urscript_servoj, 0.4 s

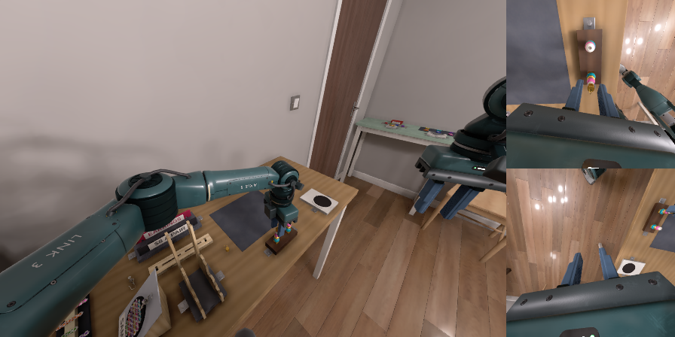R joints 90 79 -62 115 -77 115 -116, 350 -373 300, 1 0 -100, 42 91 1, 31. L joints 85 -7 -96 60 -91 83 2, 485 -97 91, 0 0 -100, -91 -42 0, 28. Torso joints 440. Base. Camera 119 -4 541, 86 -3 -52, -4 -100 0
servoj([1.5758, 1.3704, -1.0796, 2.0072, -1.3460, 2.0097, -2.0189]) # right
rq_move(182) # right
servoj([1.4882, -0.1273, -1.6822, 1.0505, -1.5954, 1.4444, 0.0415]) # left
rq_move(191) # left
set_torso([0.440])
set_base([0.000, 0.000, 0.0000])

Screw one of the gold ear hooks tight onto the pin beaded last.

rq_move(181) # right
servoj([1.4851, -0.1281, -1.6769, 1.0463, -1.5982, 1.4492, 0.8296]) # left
